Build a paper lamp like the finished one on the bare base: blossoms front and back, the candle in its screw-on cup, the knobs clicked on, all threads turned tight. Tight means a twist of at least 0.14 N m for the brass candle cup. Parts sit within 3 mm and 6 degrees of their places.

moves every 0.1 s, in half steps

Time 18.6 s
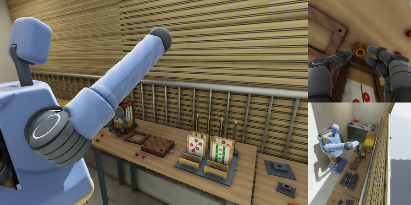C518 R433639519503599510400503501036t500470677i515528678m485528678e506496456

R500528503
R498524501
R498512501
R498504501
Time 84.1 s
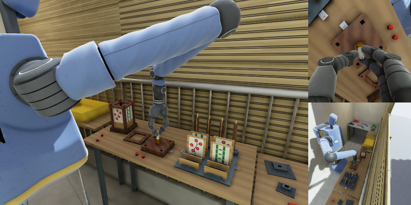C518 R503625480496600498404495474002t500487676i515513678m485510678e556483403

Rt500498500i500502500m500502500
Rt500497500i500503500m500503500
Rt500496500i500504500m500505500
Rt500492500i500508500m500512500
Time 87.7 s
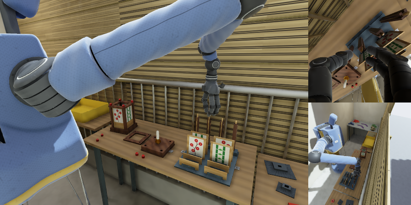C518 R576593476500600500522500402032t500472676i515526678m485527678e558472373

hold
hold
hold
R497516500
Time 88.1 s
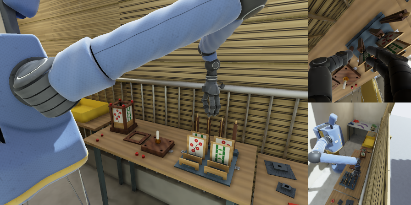C518 R576593475500600500522500402032t500472676i515526678m485527678e558472373

R497534500500498500500
R497542500e514536502
R497540500e519550499
R497534500e516544498
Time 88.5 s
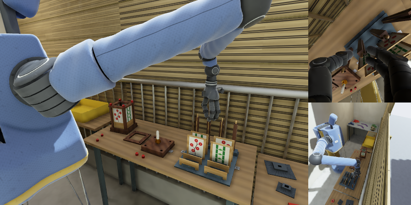C518 R576601475500600499522499403032t500472676i515526678m485527678e561479373

R497528500e508526501
R496516501
hold
hold
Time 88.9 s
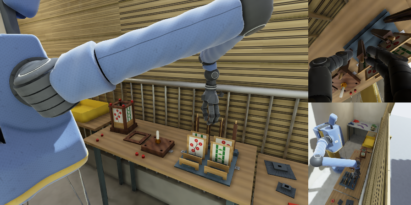C518 R576606475500600500522500403032t500472676i515526678m485527678e562482374

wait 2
Rt500503500i500496500m500496500
Rt500504500i500495500m500495500
Rm500495500
Rt500504501i500495500m500495500
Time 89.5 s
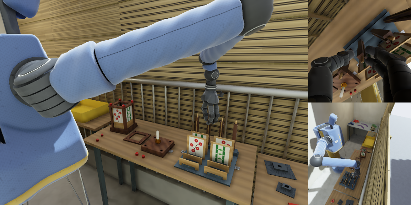C518 R576606475500600500522500403025t500475676i515523678m485523678e562482374

Rt500504501i500495500m500495500
Rt500504500i500495500m500495500
Rt500506500i500495500m500495500
Rt500506500i500495500m500495500
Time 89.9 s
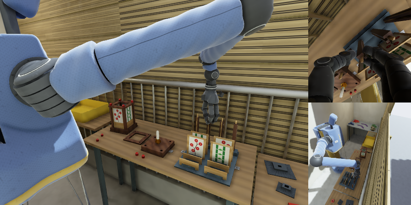C518 R576606475500600500522500403014t500480677i515517678m485517678e562482374

Rt500505500i500495500m500495500
Rt500505498i500496499m500496499
Rt500515493i500488495m500488495
Rt500525487i500481491m500481491
R497494500t500527485i500478489m500479489
R497474500t500527486i500478490m500478490
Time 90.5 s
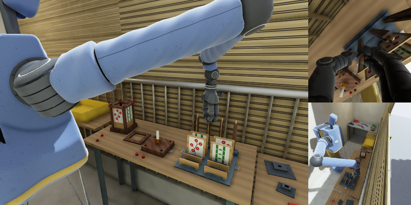C518 R576605475500600500522500403007t500484676i515514678m485514678e562482374

R496452501
R486434498500494500500
R474424491500488500500
R459414487500482500500e483450475
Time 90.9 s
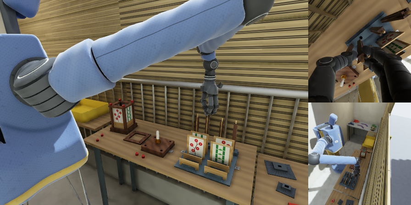C518 R572590474501600500528500404007t500485676i515514678m485514677e560476370

R446410482499476498500e479444473
R439412482499472498500e478448476
R433418481498470501500e479454473
R425442480498466501500e482464478
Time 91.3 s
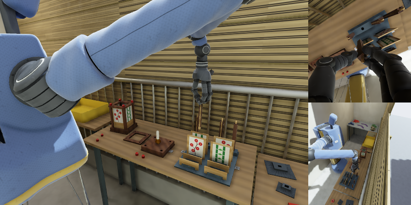C518 R559572470501600501548500412007t500485676i515514678m485514677e556464363

R419468479497462500500e488474479
R416492478497462500500e492484486
R416506481498462501500e496492491
R415516484498462501500e499496498
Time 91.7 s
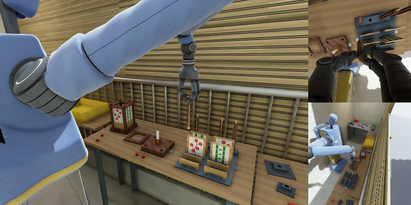C518 R544571466502600500568498427007t500485676i515514678m485514677e553460360

R415522487500462500500e499498506
R413526488500462500500
R413528491498462501500
R413530495498464501500
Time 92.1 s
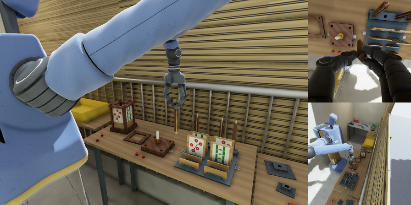C518 R526576463503600500586497449007t500485676i515514678m485514677e553459363

R413530498500464500500
R413528502500462500500e495496545
R414528507498462501500e490492556
R414530514497462500500
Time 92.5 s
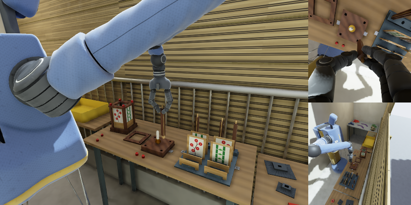C518 R508583463504600500597496475007t500485676i515514678m485514677e552458373

R415530518500462500500
R420528525500462500500
R423530530500464500500e482502586
R426534537500464500500e478504591
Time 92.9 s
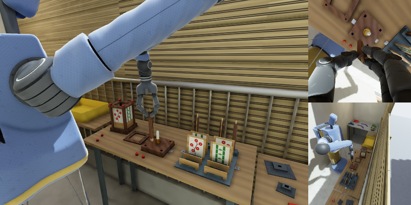C518 R489591470505600501600495507007t500485676i515514678m485514677e548458392

R434536539498466501500e479510588
R456538528498478501500e490520566
R478534513500490500500
R491522504
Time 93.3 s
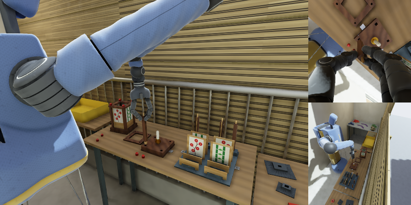C518 R481599475505600500598495522007t500485676i515514678m485514677e545461407

R496508501
hold
hold
R498500501500498500500
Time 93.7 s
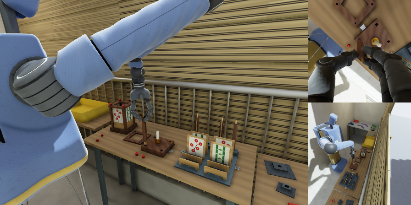C518 R481599475505600500598495522007t500485676i515514678m485514677e545462408

hold
hold
R496504501
R493506500500498500500
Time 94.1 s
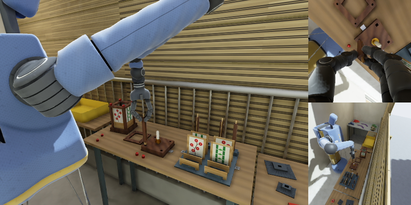C518 R480600475505600500597496522007t500485676i515514678m485514677e545462408

R493508500
R496506501
R498506501
R498506501
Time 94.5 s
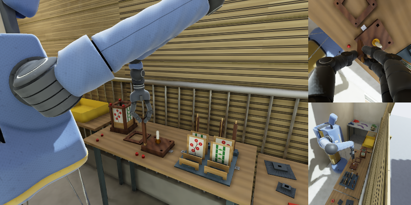C518 R480601475504600500597496523007t500485676i515514678m485514677e546463409

R497506500
R497504500
R497504500
R497506500
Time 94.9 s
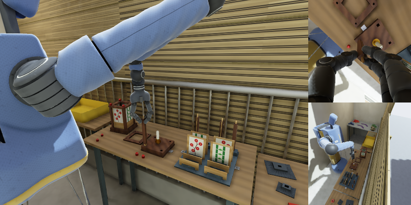C518 R480603475504600500597496523007t500485676i515514678m485514677e546464410

R497512500
R497516500
R497514500
R496508501
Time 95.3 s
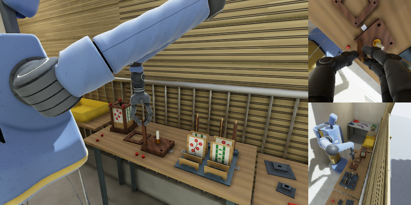C518 R480606475504600500597496523007t500485676i515514678m485514677e547466411

hold
R498500501
hold
R497500500
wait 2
Rt500513495i500488496m500489496
Rt500501500i500499500m500499500
Rt500498500i500501500m500501500
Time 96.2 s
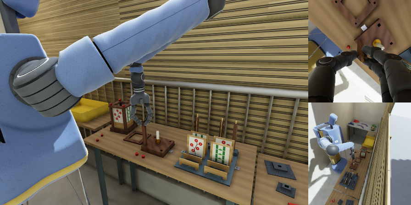C518 R480606475504600500597496523009t500483676i515515678m485515678e547467411

Rt500498500i500503500m500503500
Rt500497499i500503499m500503499
Rt500492500i500508500m500509500
Rt500489500i500511500m500512500
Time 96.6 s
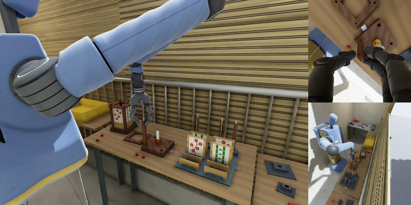C518 R480606475504600500597496523020t500478676i515521678m485520678e547467411

Rt500492500i500508500m500509500
Rt500497500m500504500
hold
R497488500
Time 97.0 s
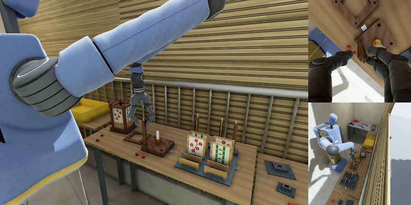C518 R480606475504600500597496523032t500472676i515527678m485527678e547467411

R497466500
R497448500e492464474
R499440498500502500500e489456466
R509444491500512500500
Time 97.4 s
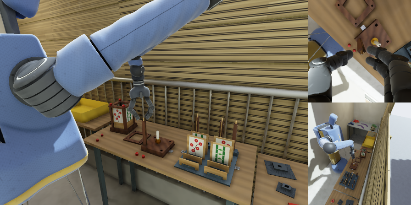C518 R481594475504600501598495522032t500472676i515527678m485527678e545460406

R523460481500524500500
R533478474500534500500
R538488474500538500500
R536494475501536502500
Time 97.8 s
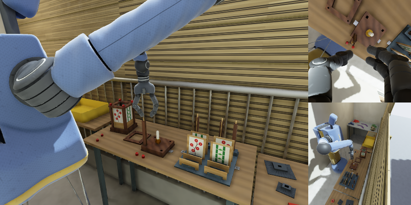C518 R488590469504600500600496496032t500472676i515527678m485527678e548458395

R537498476503536500500e516506450
R538500478502538499500
R541500481500538500500
R542500483500536500500
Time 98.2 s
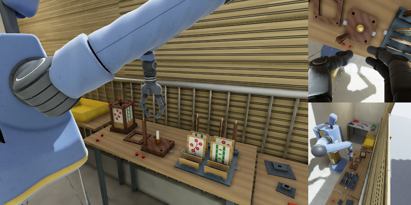C518 R498590465503600501595497469032t500472676i515527678m485527678e552460384

R542498483500536500500
R540498484500536500500
R541500486500536500500e508508463
R542500487502538499500
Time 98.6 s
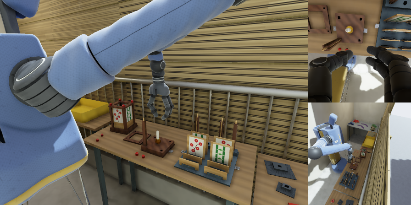C518 R507590461503600500583498444032t500472676i515527678m485527678e554463374

R544498489502538499500
R544500489500536500500
R543500492500536500500
R543500494502536499500
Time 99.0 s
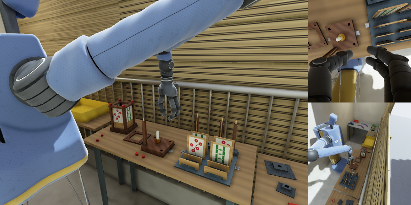C518 R517590459502600501564499423032t500472676i515527678m485527678e556466366

R543500494502536499500e503506473
R545498495500538500500
R545498495500538500500
R544500496499536498500
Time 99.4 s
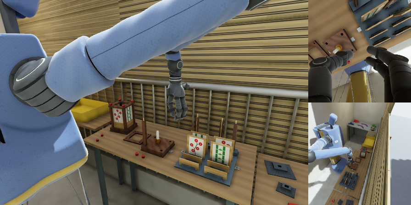C518 R528590458502600500540500408032t500472676i515527678m485527678e558468361

R543500499499536498500
R544498501502536499500
R545498498502536499500
R545500498500538500500e502508486
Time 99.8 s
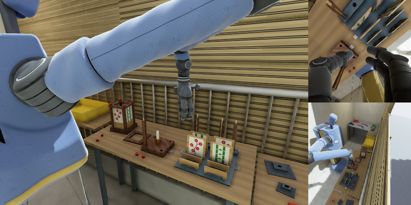C518 R537590458502600500517500401032t500472676i515527678m485527678e559471357

R544500501500538500500e501506492
R544498503502536499500e503508490
R543498502502536499500
R543500502500536500500
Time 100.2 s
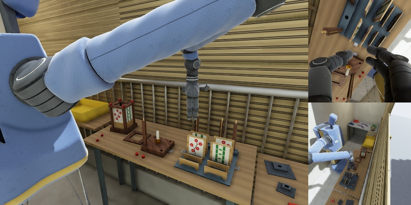C518 R548590458501600500485501401032t500472676i515527678m485527678e559473355

R544500503500536500500
R545498505499538498500
R544498503499538498500
R542498504502536499500e502506499
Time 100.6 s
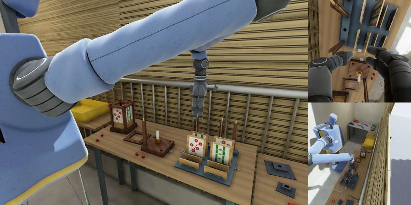C518 R559590459501600500458500409032t500472676i515527678m485527678e560475355

R545500505502536499500
R545498505500536500500
R543500506500536500500
R543500509500536497500
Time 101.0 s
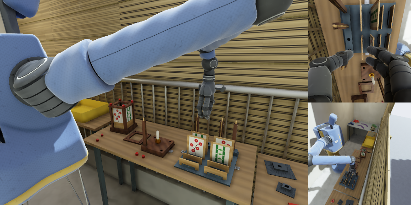C518 R568590461500600500438500422032t500472676i515527678m485527678e561477355

R545498508500538497500
R545498508500538500500e502504510
R543498506500536500500
R542498507500536500500
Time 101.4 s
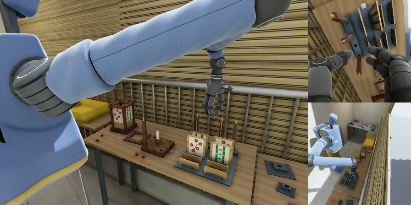C518 R579590462500600500417500445032t500472676i515527678m485527678e562478357

R543500509500536500500
R544502511499536498500
R543504509499538498500
R537518508502532499500
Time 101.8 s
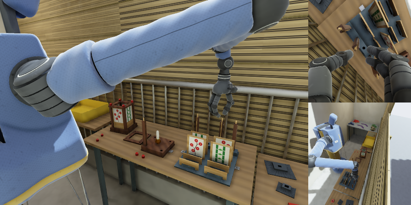C518 R588591464500600499406500467032t500472676i515527678m485527678e563481361

R528536505502522499500
R514546502499514498500e506522513
R504546502e505520511
R498540501e505520504
